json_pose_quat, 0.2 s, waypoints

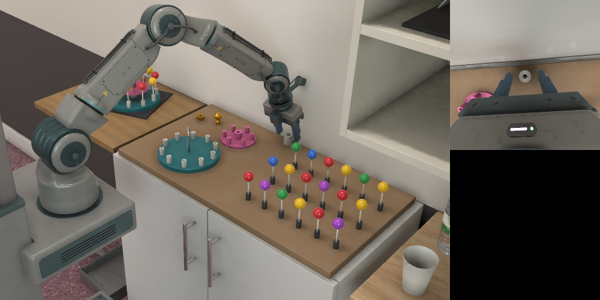R 697 -197 58, 34 1 -94, 2 -100 0, 56. Base. Camera -565 -1136 976, 61 58 -53, 69 -72 1
{"arm": {"position": [0.697, -0.197, 0.058], "rotation": [0.003, -0.985, -0.010, -0.175], "gripper": 0.056}, "base": [0.000, 0.000, 0.000]}

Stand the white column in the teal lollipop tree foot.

{"arm": {"position": [0.697, -0.197, 0.051], "rotation": [0.002, -0.984, -0.010, -0.175]}}
